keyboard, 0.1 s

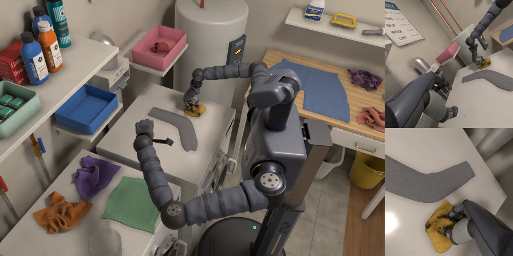R 92 1342 1494, 45 90 -2, -89 45 4, 10, tips 16 36 123, 21 61 125, 4 61 125, -12 58 121, -28 60 109. L -124 1132 1073, -2 90 43, 5 44 -90, 41, tips 15 -19 124, 21 -75 126, 4 -75 126, -13 -75 122, -28 -78 110. Base. Camera 2224, 4 71 70, 100 -6 0

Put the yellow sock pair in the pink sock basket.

R> a1 j2 z10
